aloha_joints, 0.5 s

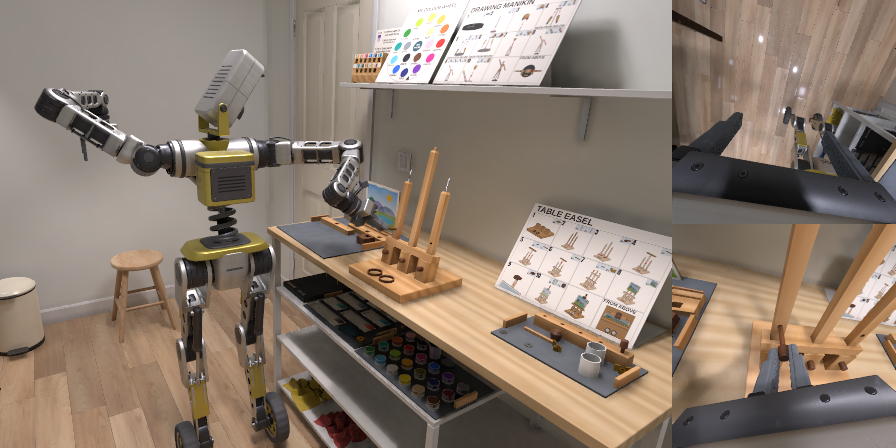R joints 83 129 114 101 -48 -105 23, -386 -418 165, -19 -79 -58, -90 -10 42, 14. L joints -20 126 35 105 125 -90 32, 382 315 329, 0 0 -100, 0 -100 0, 110. Torso joints 465. Base. Camera -1531 487 612, 81 -51 -29, -53 -85 3
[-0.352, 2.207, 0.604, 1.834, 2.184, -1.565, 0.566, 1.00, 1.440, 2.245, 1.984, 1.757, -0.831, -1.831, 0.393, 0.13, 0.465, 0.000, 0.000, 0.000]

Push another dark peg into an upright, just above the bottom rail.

[-0.352, 2.207, 0.604, 1.834, 2.184, -1.565, 0.566, 1.00, 1.441, 2.223, 1.991, 1.753, -0.817, -1.810, 0.408, 0.00, 0.465, 0.000, 0.000, 0.000]
